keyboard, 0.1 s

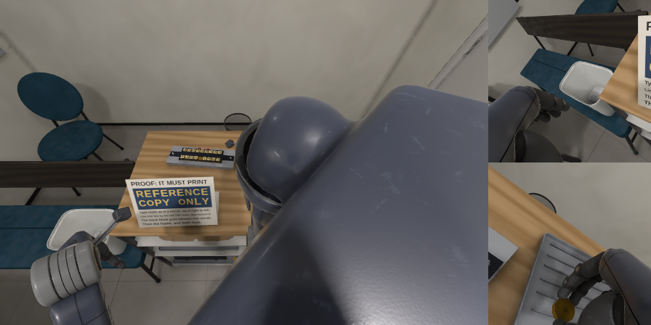R 42 696 541, 0 100 0, 8 0 100, 21, tips 15 28 124, 24 63 126, 6 64 125, -10 41 58, -22 41 52. L -353 541 108, 0 100 0, 88 0 -47, 96, tips 15 12 123, 21 -106 124, 4 -106 125, -13 -107 122, -28 -104 102. Base. Head -62 54. Camera 771, 0 81 59, 100 0 0

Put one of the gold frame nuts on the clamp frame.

R> a20 f2 w4 x15
